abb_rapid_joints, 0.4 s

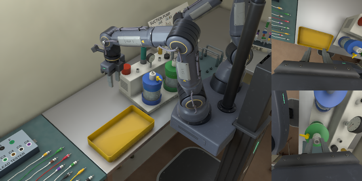R joints -41 23 -13 118 -16 51 -64, 344 -68 226, 0 0 -100, 97 25 0, 27. L joints 47 0 30 103 -20 73 -2, 350 377 324, -1 0 -100, 17 -99 0, 39. Torso joints 580. Base. Camera -383 999 1121, 52 -54 -66, -72 -70 0
T_ROB_R: MoveAbsJ [-41.4,23.1,-12.9,117.8,-16.0,50.7,-63.8], vmax, fine, tool0;
T_ROB_R: g_MoveTo 27.1;
T_ROB_L: MoveAbsJ [47.0,-0.3,29.9,102.9,-19.9,72.6,-1.9], vmax, fine, tool0;
T_ROB_L: g_MoveTo 38.6;
Set_torso [579.6];
Set_base [0.0,0.0,0.0];

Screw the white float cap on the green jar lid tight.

T_ROB_R: MoveAbsJ [-34.0,22.8,-3.8,117.7,-20.2,52.0,-107.0], vmax, fine, tool0;
T_ROB_L: MoveAbsJ [47.0,-0.3,29.9,102.9,-19.9,72.7,-2.0], vmax, fine, tool0;
